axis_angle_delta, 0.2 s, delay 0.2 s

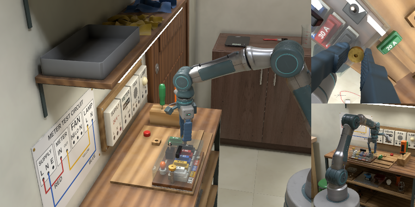R 540 -220 101, 0 0 -100, 10 -100 0, 26. Base. Camera 740 1211 984, -5 -89 -45, -100 8 -4

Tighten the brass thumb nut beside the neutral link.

position: -0.1 0.2 0.1; rotation: 0.00 0.01 -1.00 12.9; gripper: 2.0
base: 0.0 0.0 0.0
